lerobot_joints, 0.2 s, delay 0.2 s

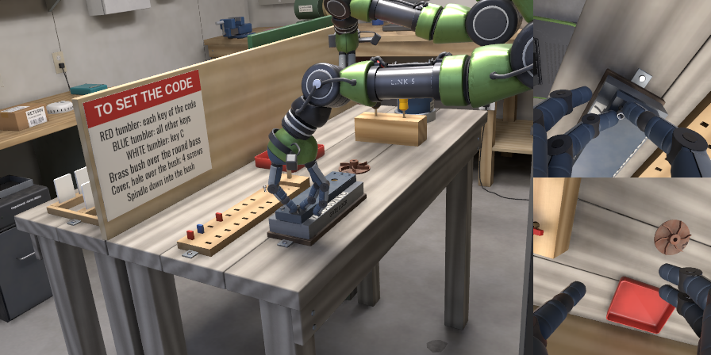R joints 17 -17 125 -37 -92 -116, 338 -369 193, 0 0 -100, -4 100 0, 72, tips 0 -45 145, 12 44 147, -12 44 147. L joints -17 -19 107 -16 -50 -153, 395 148 75, 1 -2 -100, 100 7 1, 16, tips 0 9 145, 12 -38 147, -12 -10 145. Torso joints 776. Base. Camera 197 1098 490, 24 -91 -34, -97 -22 -10
{"right_j1.pos": 16.8, "right_j2.pos": -16.8, "right_j3.pos": 124.5, "right_j4.pos": -37.5, "right_j5.pos": -91.8, "right_j6.pos": -116.0, "right_grip.pos": 57, "right_thumb_x.pos": 0.0, "right_thumb_y.pos": -45.2, "right_thumb_z.pos": 145.5, "right_index_x.pos": 11.5, "right_index_y.pos": 44.0, "right_index_z.pos": 146.6, "right_middle_x.pos": -11.5, "right_middle_y.pos": 44.2, "right_middle_z.pos": 146.6, "left_j1.pos": -16.7, "left_j2.pos": -19.2, "left_j3.pos": 106.6, "left_j4.pos": -15.9, "left_j5.pos": -49.6, "left_j6.pos": -152.9, "left_grip.pos": 13, "left_thumb_x.pos": 0.0, "left_thumb_y.pos": 9.2, "left_thumb_z.pos": 144.9, "left_index_x.pos": 11.5, "left_index_y.pos": -37.7, "left_index_z.pos": 147.4, "left_middle_x.pos": -11.5, "left_middle_y.pos": -10.1, "left_middle_z.pos": 145.5, "t1.pos": 775.8, "forward.pos": 0.0, "left.pos": 0.0, "turn_left.pos": 0.0}

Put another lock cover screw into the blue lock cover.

{"right_j1.pos": 16.8, "right_j2.pos": -16.8, "right_j3.pos": 124.5, "right_j4.pos": -37.5, "right_j5.pos": -91.8, "right_j6.pos": -116.0, "right_grip.pos": 57, "right_thumb_x.pos": 0.0, "right_thumb_y.pos": -45.8, "right_thumb_z.pos": 145.3, "right_index_x.pos": 11.5, "right_index_y.pos": 44.2, "right_index_z.pos": 146.6, "right_middle_x.pos": -11.5, "right_middle_y.pos": 44.7, "right_middle_z.pos": 146.3, "left_j1.pos": -16.7, "left_j2.pos": -19.3, "left_j3.pos": 106.7, "left_j4.pos": -15.9, "left_j5.pos": -49.6, "left_j6.pos": -152.9, "left_grip.pos": 15, "left_thumb_x.pos": 0.0, "left_thumb_y.pos": 11.2, "left_thumb_z.pos": 143.9, "left_index_x.pos": 11.5, "left_index_y.pos": -37.5, "left_index_z.pos": 146.6, "left_middle_x.pos": -11.5, "left_middle_y.pos": -12.1, "left_middle_z.pos": 144.5, "t1.pos": 775.8, "forward.pos": 0.0, "left.pos": 0.0, "turn_left.pos": 0.0}
